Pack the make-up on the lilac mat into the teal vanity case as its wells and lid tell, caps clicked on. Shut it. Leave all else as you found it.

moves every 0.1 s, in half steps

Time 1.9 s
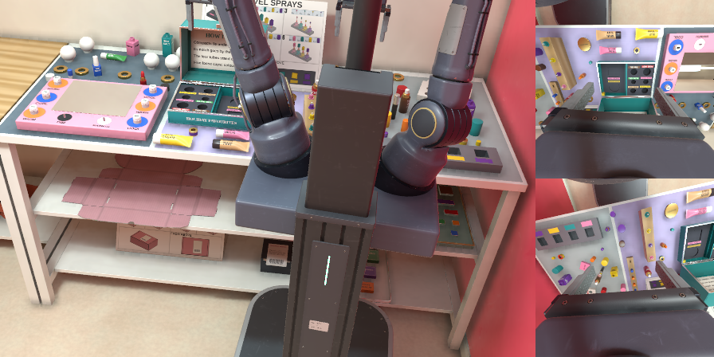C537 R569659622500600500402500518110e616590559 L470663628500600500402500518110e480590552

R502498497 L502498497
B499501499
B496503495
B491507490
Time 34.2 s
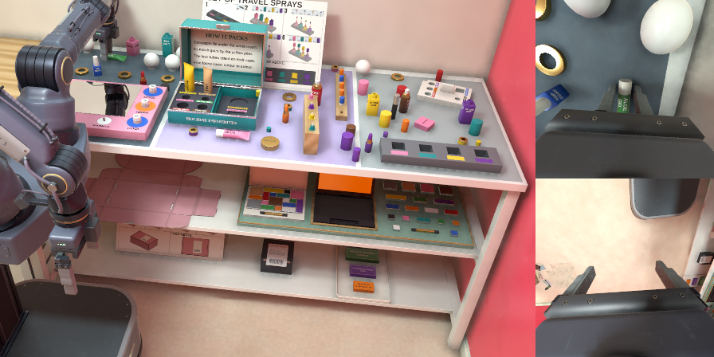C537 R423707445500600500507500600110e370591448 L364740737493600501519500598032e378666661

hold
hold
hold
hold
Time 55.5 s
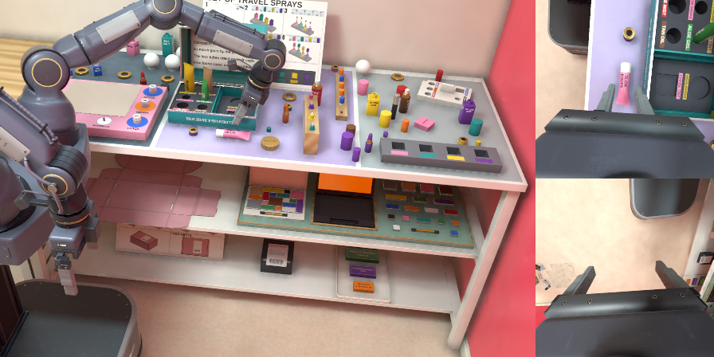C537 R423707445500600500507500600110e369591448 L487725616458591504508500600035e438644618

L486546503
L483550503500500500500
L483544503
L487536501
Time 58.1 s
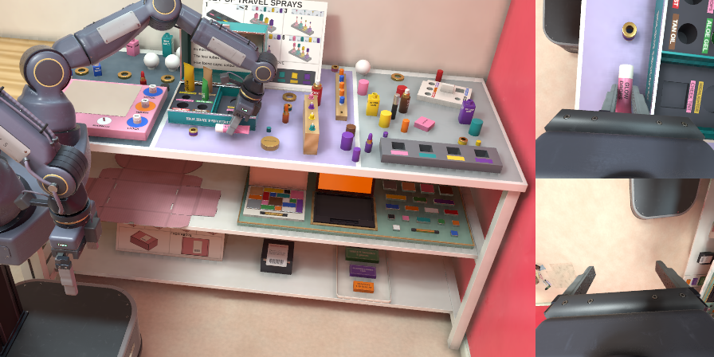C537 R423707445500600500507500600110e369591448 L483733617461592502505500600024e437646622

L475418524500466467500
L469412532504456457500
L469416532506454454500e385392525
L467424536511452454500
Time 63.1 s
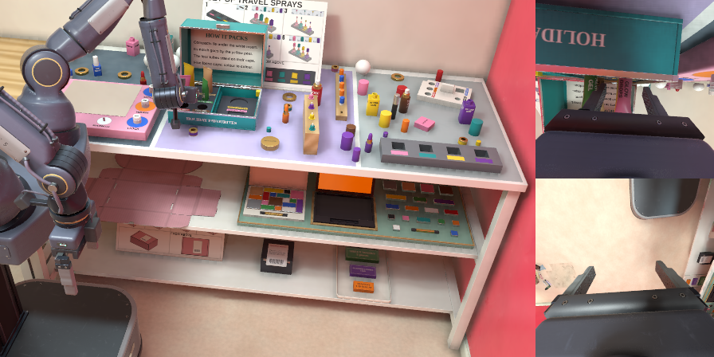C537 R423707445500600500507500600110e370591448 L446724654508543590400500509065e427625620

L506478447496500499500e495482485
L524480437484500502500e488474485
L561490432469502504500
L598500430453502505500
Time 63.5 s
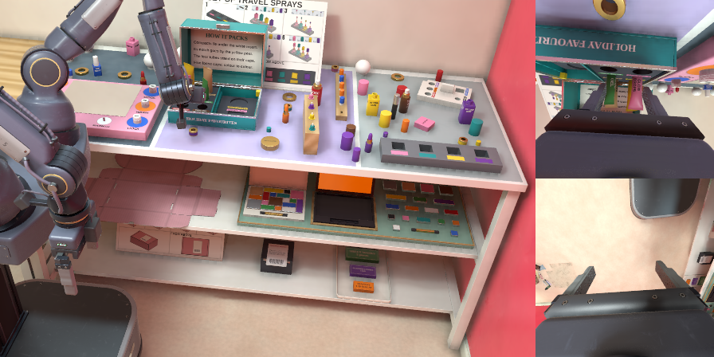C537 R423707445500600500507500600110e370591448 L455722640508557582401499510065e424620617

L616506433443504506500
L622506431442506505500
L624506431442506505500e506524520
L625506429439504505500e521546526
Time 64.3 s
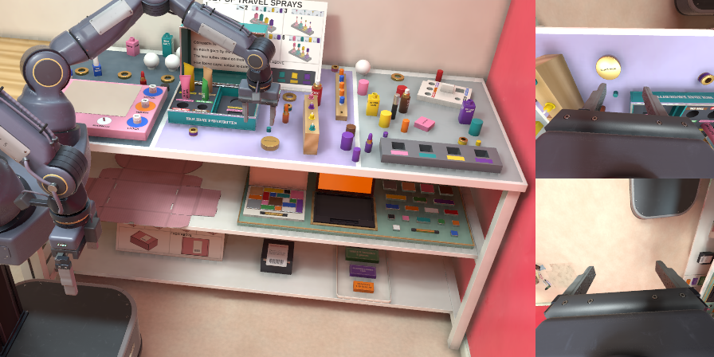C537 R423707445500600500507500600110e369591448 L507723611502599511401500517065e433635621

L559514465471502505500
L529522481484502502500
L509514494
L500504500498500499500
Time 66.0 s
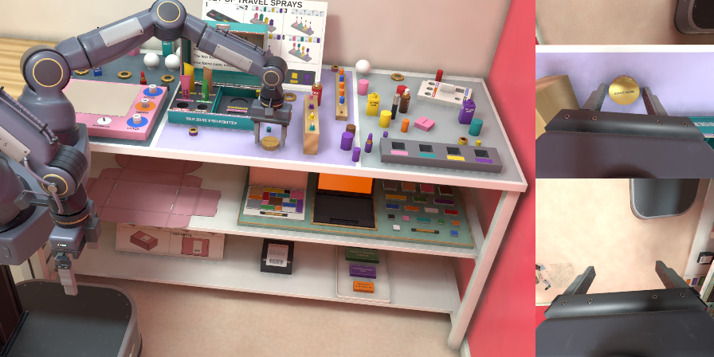C537 R423707445500600500507500600110e369591448 L513739607500600500402500518065e440652619

hold
L499498502500500500493
hold
L498498499
L498498499500500500493
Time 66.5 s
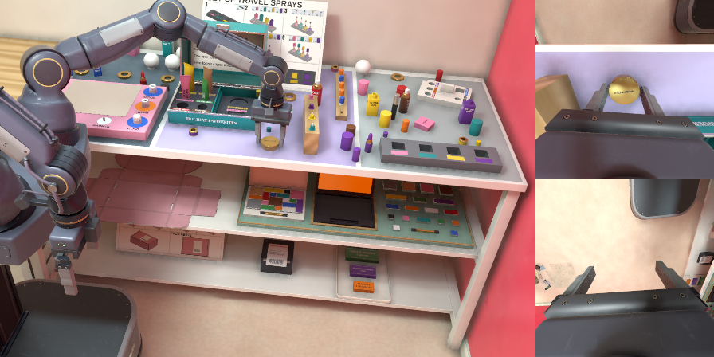C537 R423707445500600500507500600110e369591448 L513739607500600500402500518054e440652619

L498498499500500500493
L498498499500500500493
hold
L498498499500500500493
L497492501500500500504
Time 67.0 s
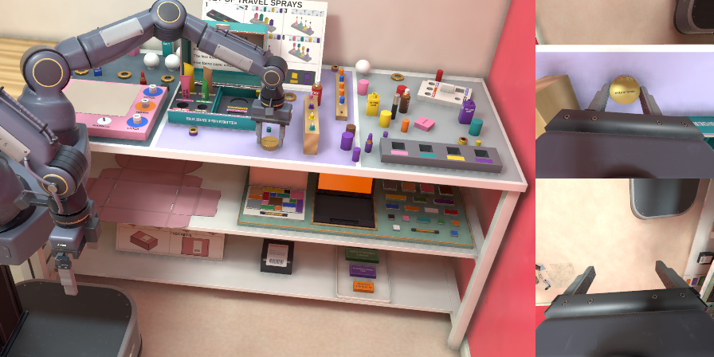C537 R423707445500600500507500600110e369591448 L513739607500600500402500518053e440652619

L496476502
L489452505
L470424514500498500500e469448522
L450412532500494500500e450434536
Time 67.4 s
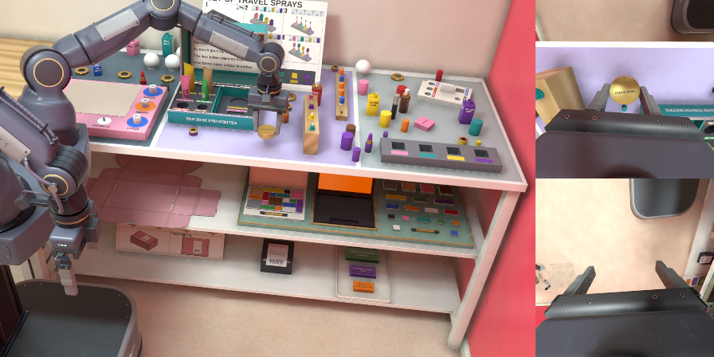C537 R423707445500600500507500600110e369591448 L509727610500600500401500517053e437645621

L437426564500494500500e439440546
L434452593499494502500e434456550
L437482614499494502500e441478550
L446506622499494502500e452500548
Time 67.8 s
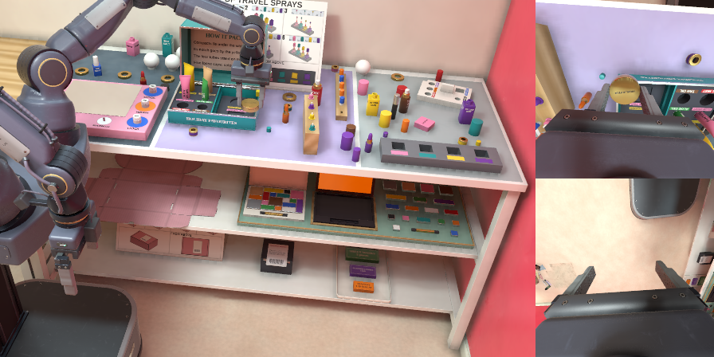C537 R423707445500600500507500600110e369591448 L496719631500600500401500512053e423635632

L458528623500496500500e465520542
L466536621503496499500e478534538
L468540618
L475538596500498500500
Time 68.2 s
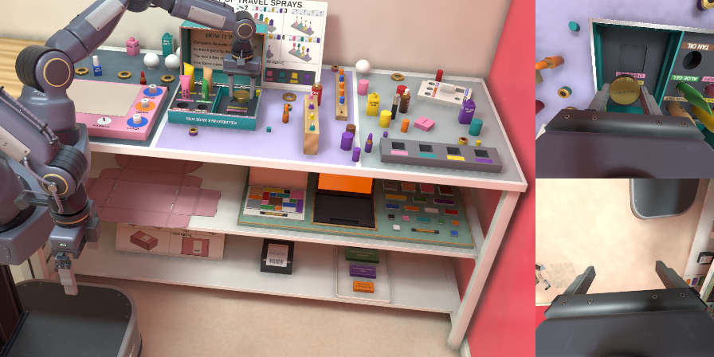C537 R423707445500600500507500600110e369591448 L489727656500600500400500510053e417641640

L483538563
L491530528
L496516509
hold
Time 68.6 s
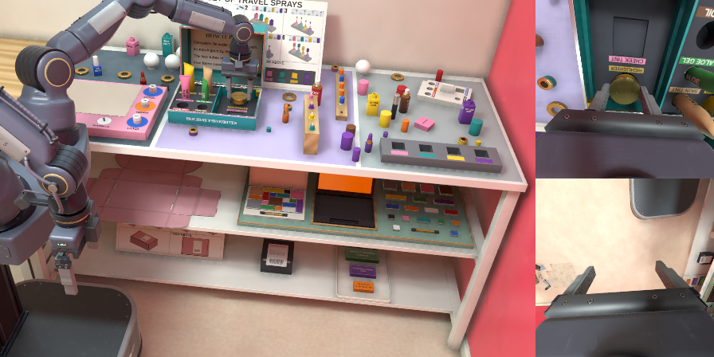C537 R423707445500600500507500600110e369591448 L487733662499600500400499509053e417647643

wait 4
L499496497
hold
hold
hold
L498500499
L497504501501498498500
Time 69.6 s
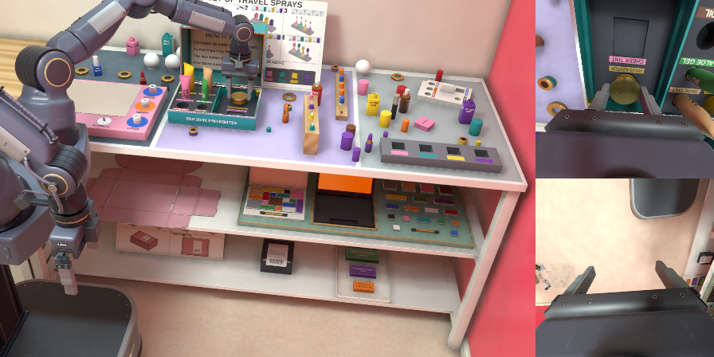C537 R423707445500600500507500600110e369591448 L488733662500600500400500509053e417647643

L496508499
L497510501
L498510499
L498510499
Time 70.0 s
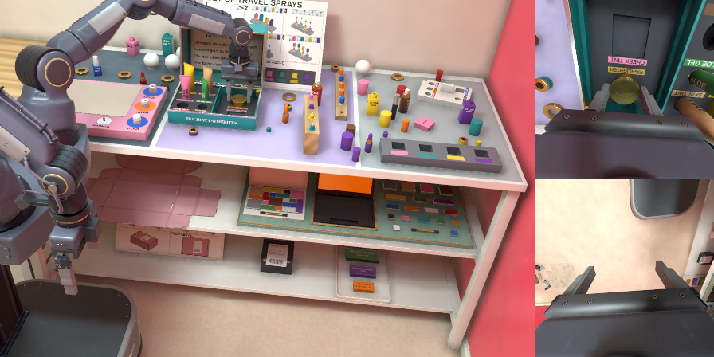C537 R423707445500600500507500600110e369591448 L487735662500600500400500508053e417647643

L498506499
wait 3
L498498499500500500510
L498498499500500500507
hold
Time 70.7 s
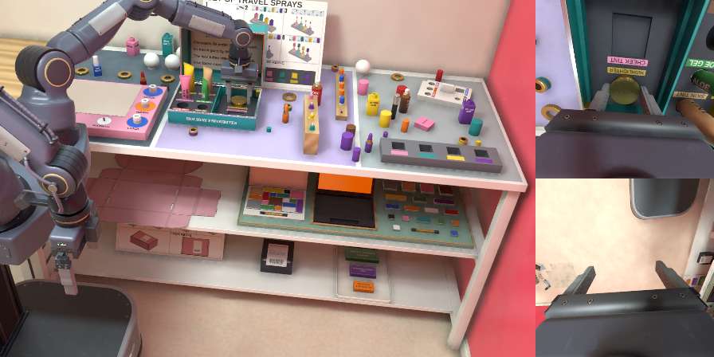C537 R423707445500600500507500600110e369591448 L487736662500600500400500508053e417648643

hold
hold
hold
L498488499
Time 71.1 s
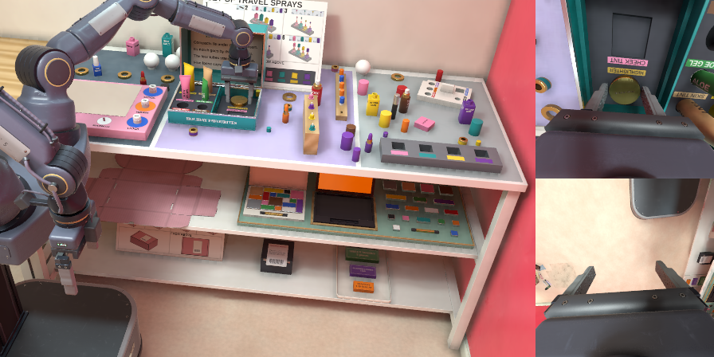C537 R423707445500600500507500600110e369591448 L487736662500600500400500508060e417648643

L498472499
L496452495500502500500
L490436489500506500500
L478424476500518500500e467448500
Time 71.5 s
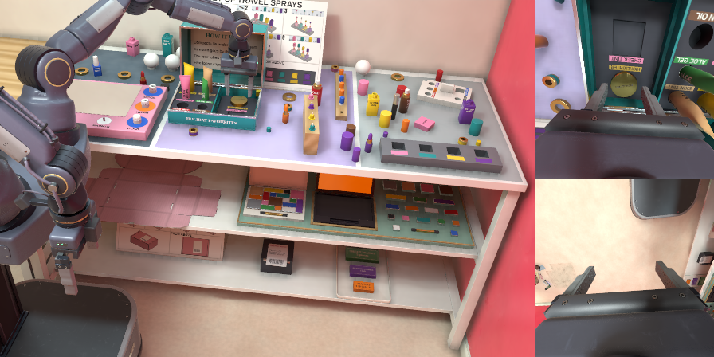C537 R423707445500600500507500600110e369591448 L487728662500600500401500510060e415642642

L457412453500534500500
L441410433500548500500
L431412416498558499500
L425428410498562499500
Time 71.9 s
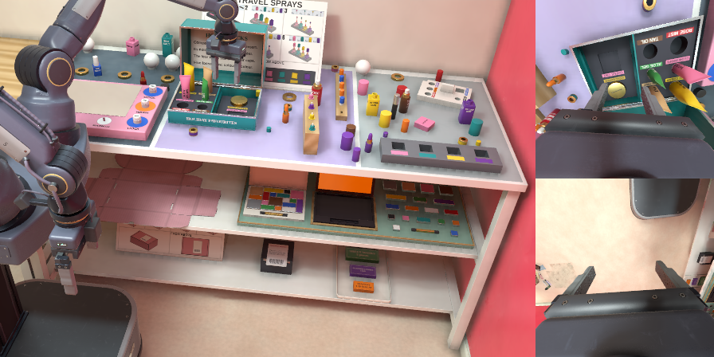C537 R423707445500600500507500600110e370591448 L476710649501600501409500541060e402624640

L419448404499566502500e427428473
L414468401499570502500e435440472
L414486398499572502500e440446468
L415498399499570502500e449452464
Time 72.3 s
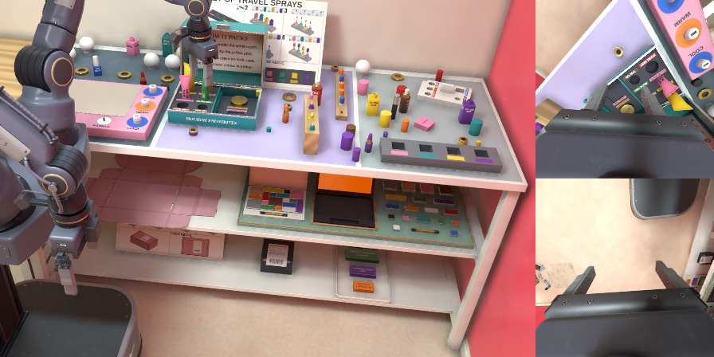C537 R423707445500600500507500600110e370591448 L459702628501600501440500580060e387610633

L415508399499570502500e455458463
L416514402499570502500e462462463
L418518406497566501500e469466463
L431518419497556501500e478474469
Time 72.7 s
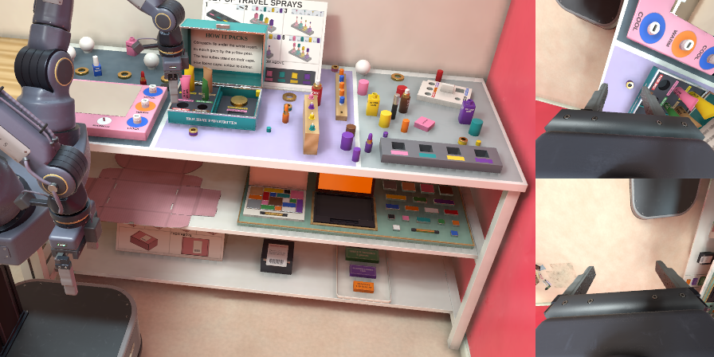C537 R423707445500600500507500600110e370591448 L442705608500600500486500599060e379602625

L449514440500542500500e487484477
L469508463500526500500e493492488
hold
L497500498
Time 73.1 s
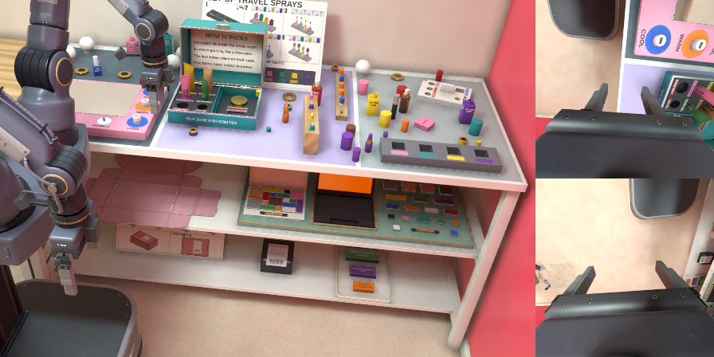C537 R423707445500600500507500600110e370591448 L434707599500600501508499600060e377599622

hold
hold
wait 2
L499500502
hold
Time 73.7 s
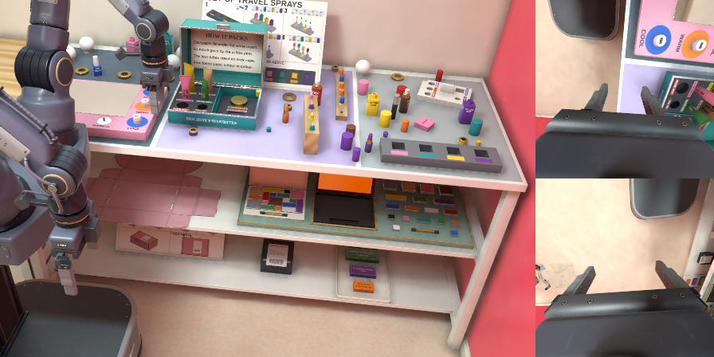C537 R423707445500600500507500600110e370591448 L434707600500600500507500600060e377599622

hold
hold
B501499501
B503497506
B506494513
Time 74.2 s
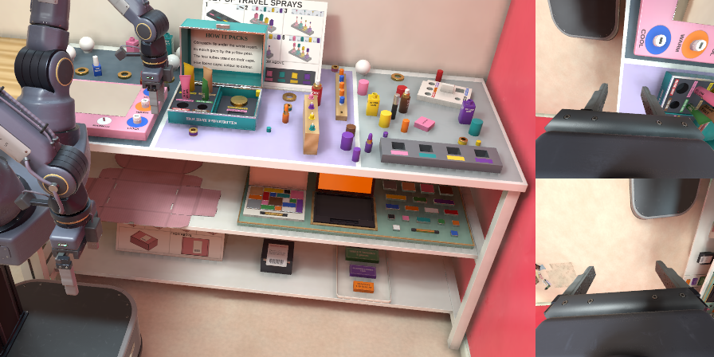C537 R423707445500600500507500600110e370591447 L434707600500600500507500600060e377599622

B510491522
B514488529
B517485535
B521482543
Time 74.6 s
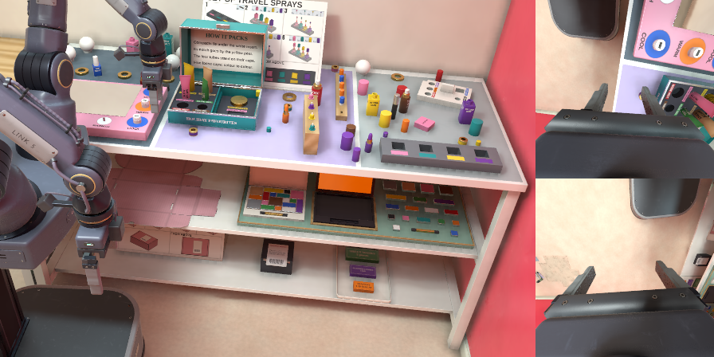C537 R435707446500600500499500600110e382591444 L433707601500600500498500600060e375599618

B524480549
B527477556
B529475560
B532473566
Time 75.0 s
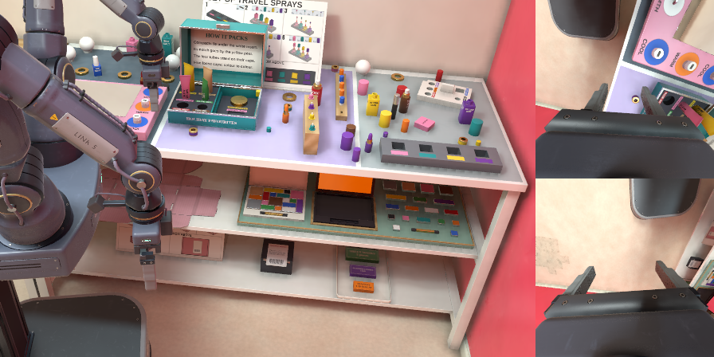C537 R458707450500600500482500598110e406591440 L431707603500600500482500598060e371599611

B535471570
B538469576
B539469578
B541467582
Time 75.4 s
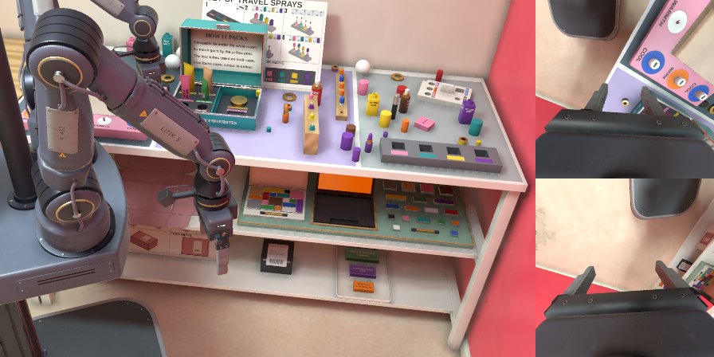C537 R488707462500600500461500592110e440591441 L428707606500600500461500592060e367599600

B541467582
B542466585
B542466585
B542466585
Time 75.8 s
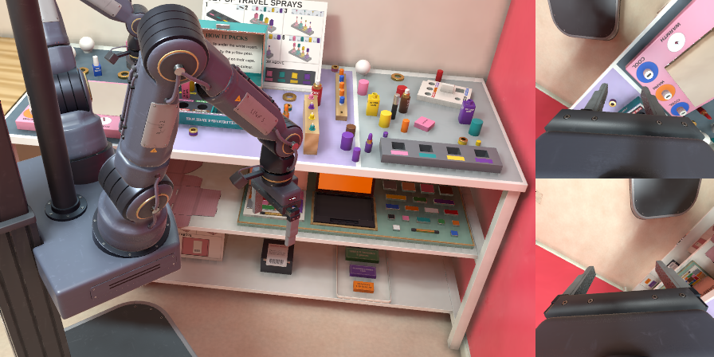C537 R517707484500600500440500580110e476591451 L424707607500600500439500580060e366599587

B542467583
B542467584
B541467581
B538469578
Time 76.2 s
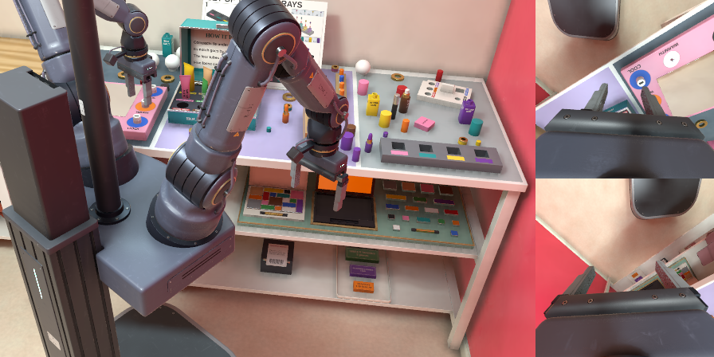C537 R541707511500600500422500563110e508591469 L419707608500600500422500562060e369599574

B537470575
B535471572
B532473565
B530475562
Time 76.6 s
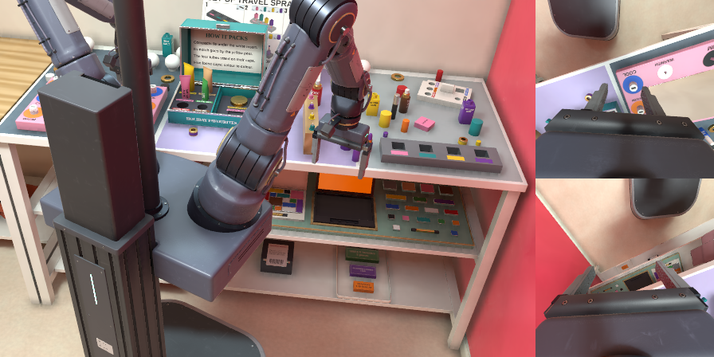C537 R554707539500600500410500545110e531591491 L415707608500600500410500544060e373599564

B527477556
B524479549
B521482542
B518485536
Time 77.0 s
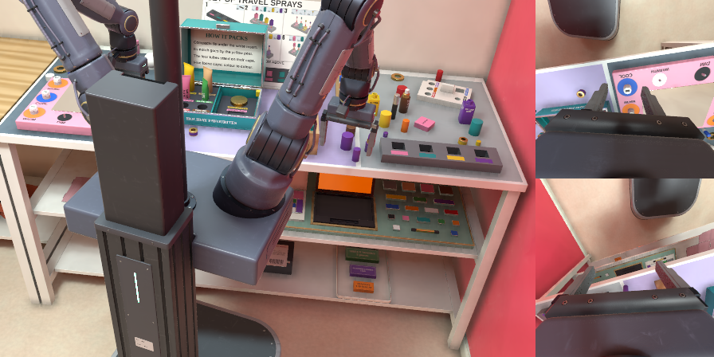C537 R560707560500600500405500531110e545591509 L413707607500600500405500530060e378599557

B513489528
B510491521
B506494514
hold
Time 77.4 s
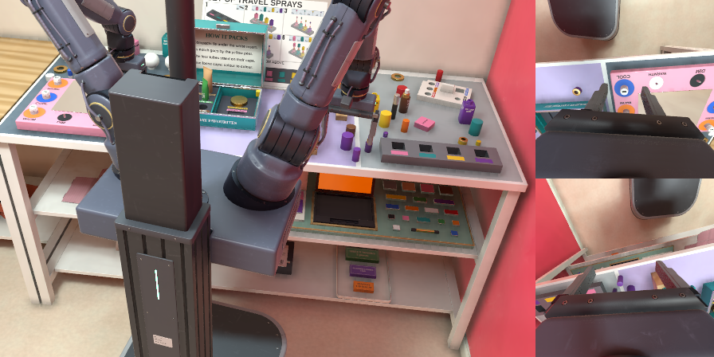C537 R562707569500600500403500524110e550591517 L411707607500600500403500524060e380599555

B499498504
B497495509
B494491517
B492487524
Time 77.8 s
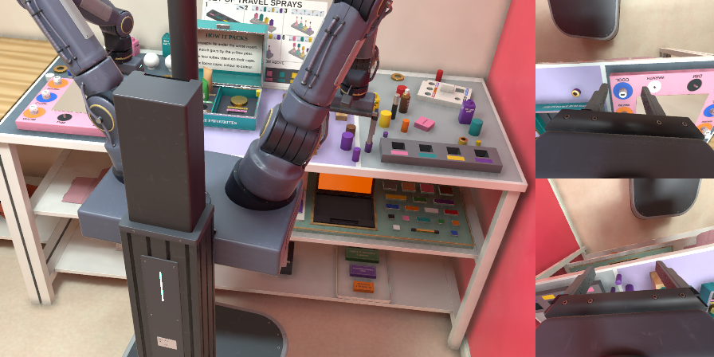C537 R562707570500600500402500521110e551591518 L410707604500600500402500521060e380599551

B489483531
B487479539
B485476545
B483473550
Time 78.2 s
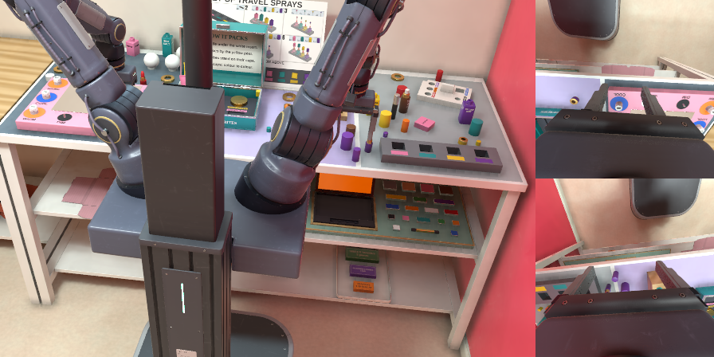C537 R562707573500600500401500511110e557591520 L408707590500600500401500511060e384599534

B481469557
B480466562
B478464567
B477461572
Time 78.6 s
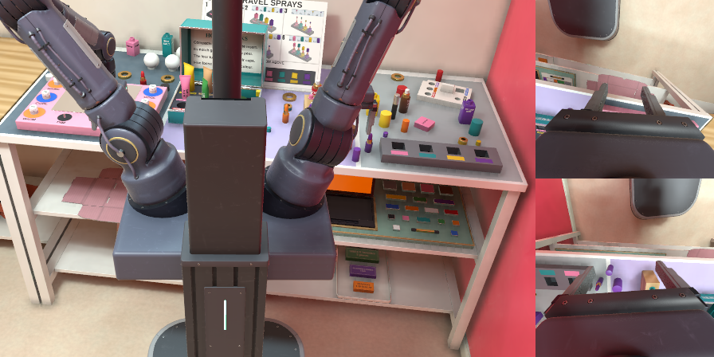C537 R562707578500600500400500492110e567591525 L407707566500600500400500492060e393599507

B476459576
B475456580
B474456580
B473454584
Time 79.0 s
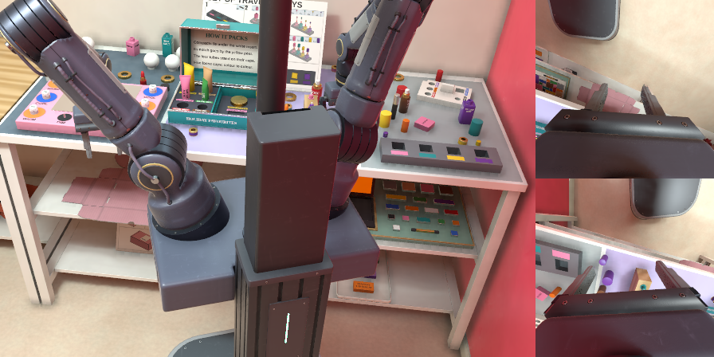C537 R560707584500600500405500470110e577591533 L412707537500600500405500470060e412599476

B473453586
B473453586
B474454584
B473453585
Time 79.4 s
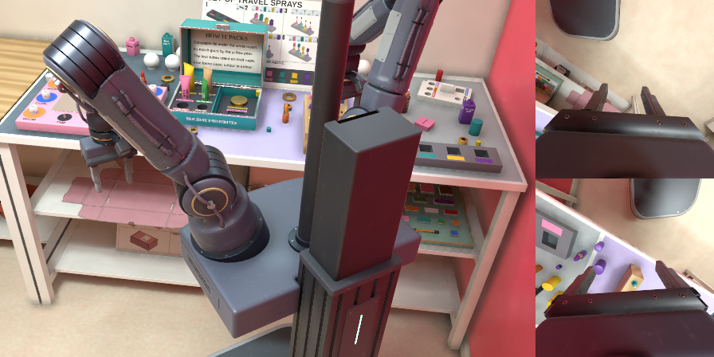C537 R557707589500600500415500447110e586591545 L425707507500600500415500447060e441599448

B473453586
B474455582
B475456581
B475458578
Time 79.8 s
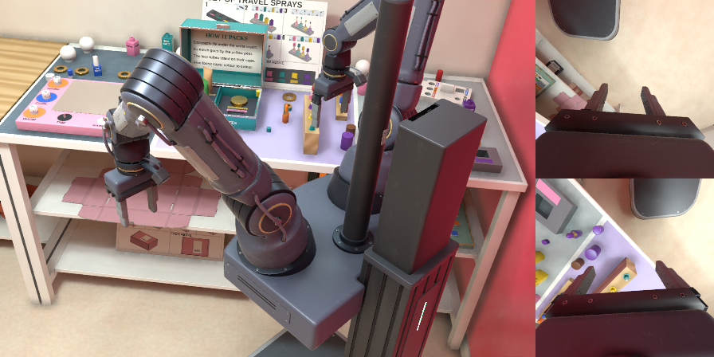C537 R552707594500600500431500428110e591591558 L445707482500600500431500428060e474599428

B476460574
B478462568
B480465564
B482469557
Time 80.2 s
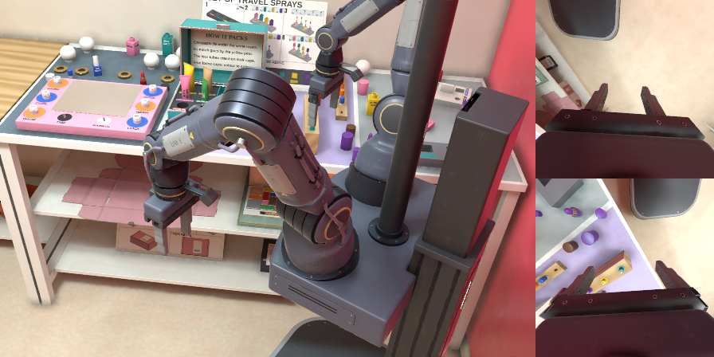C537 R548707597500600500448500415110e593591570 L466707465500600500448500415060e506599419

B483473552
B484475546
B486478541
B489483532
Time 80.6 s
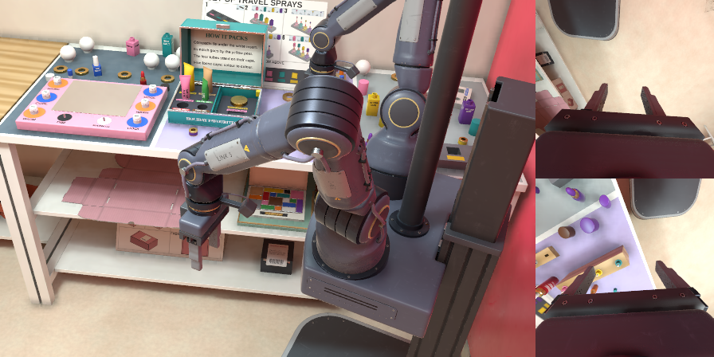C537 R544707598500600500460500408110e593591578 L482707456500600500460500408060e528599416

B491486527
B493490519
B496494512
hold
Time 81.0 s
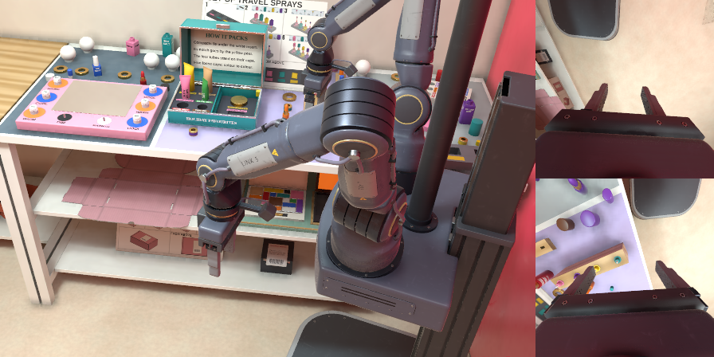C537 R542707599500600500466500406110e592591581 L489707453500600500466500406060e537599416

hold
hold
hold
R506500502500502500460
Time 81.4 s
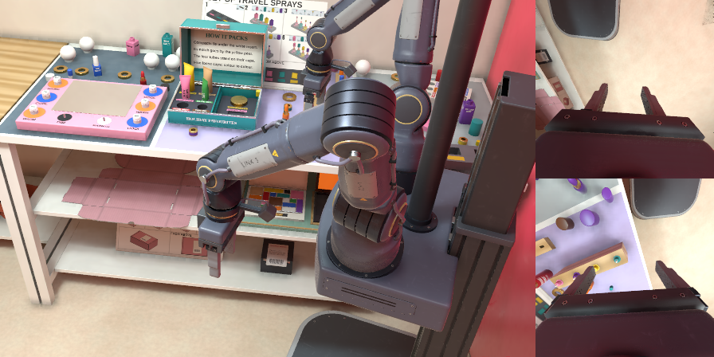C537 R542707599500600500466500406110e592591581 L489707453500600500466500406060e538599416

R521502509500512500460
R542506520500524500460
R571512534500540500500
R596516546500556500460
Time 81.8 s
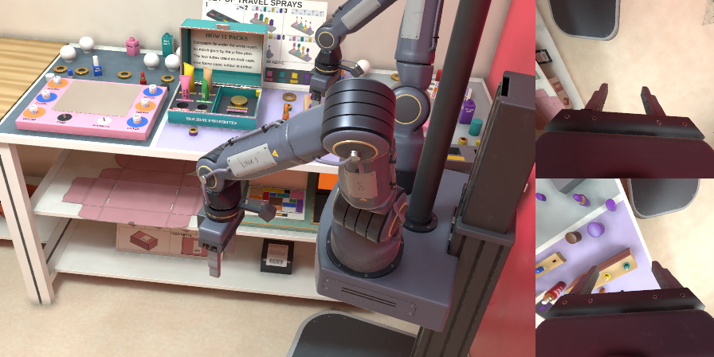C537 R550709603500600500450500413089e597591581 L489707453500600500466500406060e537599416

R612518552500564500471
R616518557502568501500
R620518557500570500500
R622520558500570500500
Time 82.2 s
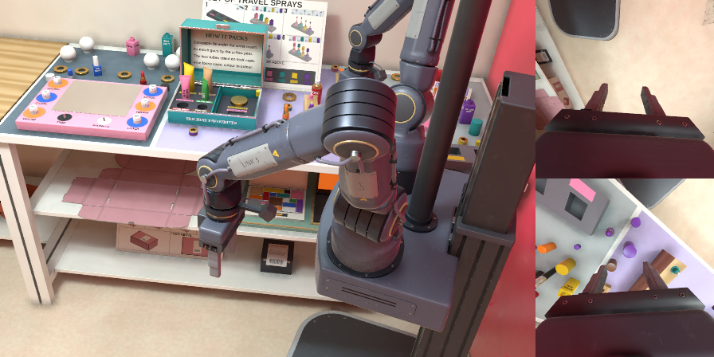C537 R575713615499600499415499448060e603591578 L489707453500600500466500406060e537599416

R619520559501570498500
R621520560501572498500
R616520560501568498500
R618520561501568498500
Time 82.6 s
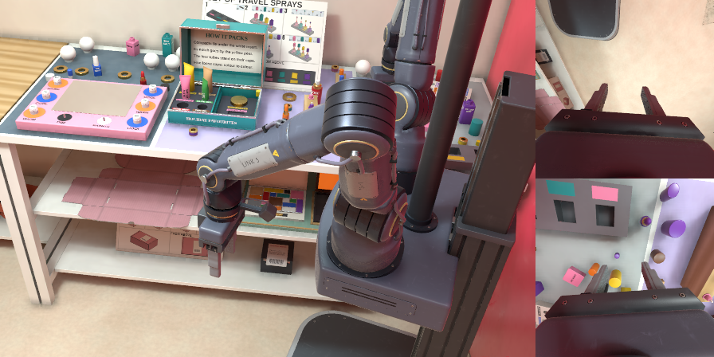C537 R600717627499600500400499497060e595593585 L489707453500600500466500406060e538599416

R622520561501572498500
R619520559500570500500
R612520555500566500500
R602518548501560498500
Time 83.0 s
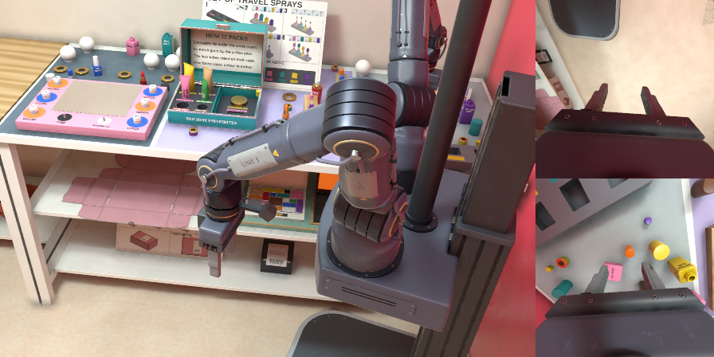C537 R625722640499600499412500547060e590603604 L489707453500600500466500406060e538599416

R570522532501542498500
R538526518503524499500
R514518507
hold
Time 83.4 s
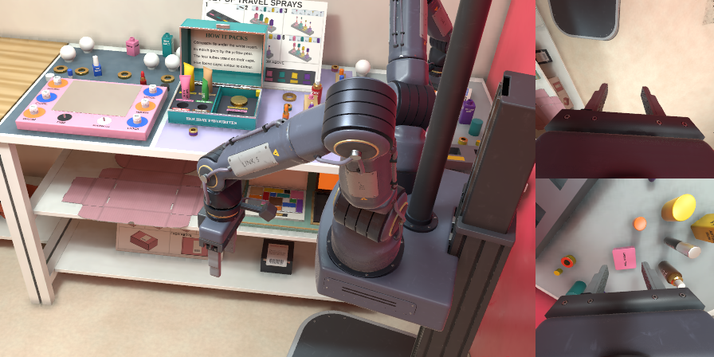C537 R635726645500600500424500565060e592611612 L489707453500600500466500406060e537599416

R501498498500500500500
hold
hold
R498516499500498500500
R498534499500496500500
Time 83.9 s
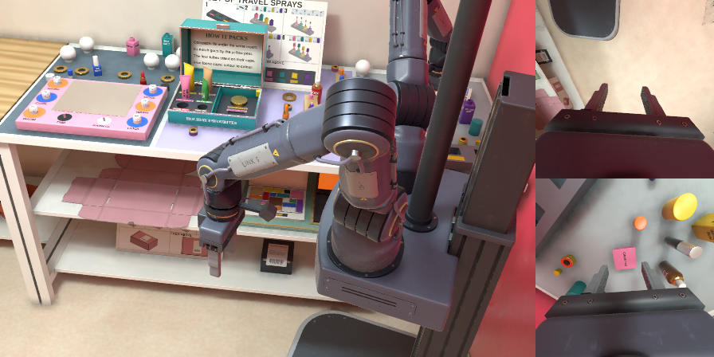C537 R635727645500600500423500564060e592612613 L489707453500600500466500406060e537599416

R498544499498494499500
R500540500
R499536497
R501528498
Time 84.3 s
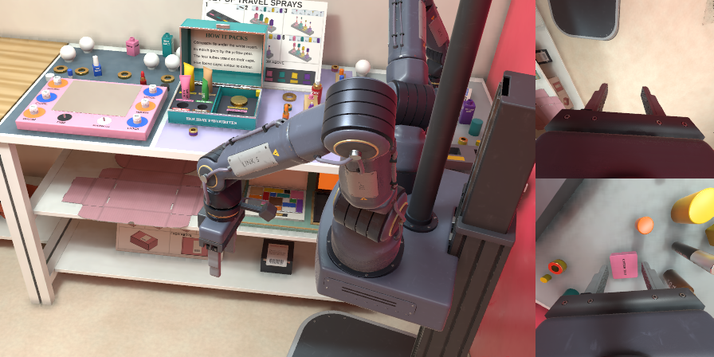C537 R635737645500600499422501562060e593617618 L489707453500600500466500406060e538599416

R501514498
R501504498
hold
hold
R500498500502498501493
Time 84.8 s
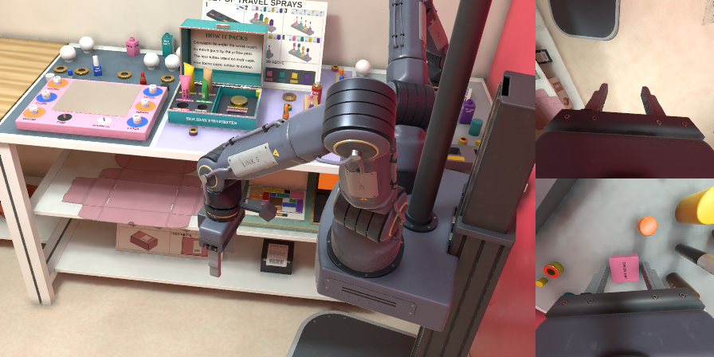C537 R635739644500600499422501562060e594619619 L489707453500600500466500406060e537599416

hold
R501498498500500500500
hold
hold
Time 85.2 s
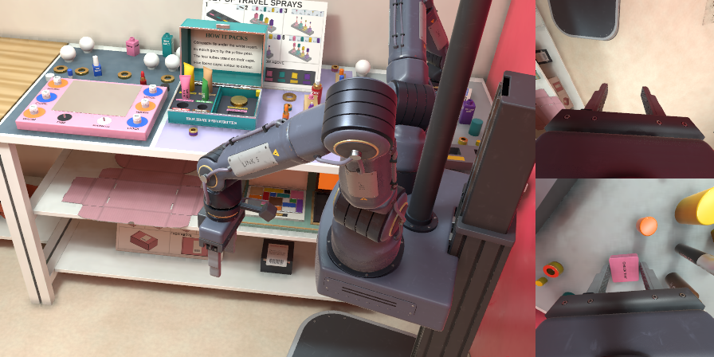C537 R635739644500600500421500562053e594618619 L489707453500600500466500406060e537599416

R500500500500500500493
hold
R501500498500500500493
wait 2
R501496498
